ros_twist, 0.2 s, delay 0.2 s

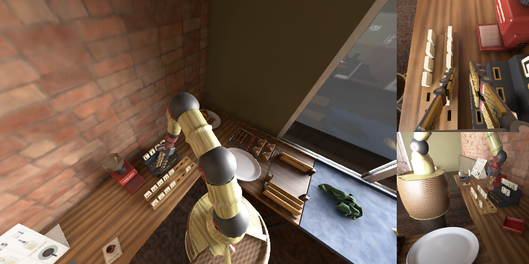R 551 98 167, -14 59 -79, 97 23 0, 29. Base. Camera 43 145 1045, 52 -39 -76, -60 -80 0

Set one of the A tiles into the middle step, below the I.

twist: {linear: {x: -0.186, y: 0.115, z: -0.042}, angular: {x: -0.04, y: 0.02, z: -0.02}}
gripper: {position: 0.029}
cmd_vel: {linear: {x: 0.000, y: 0.000}, angular: {z: 0.00}}
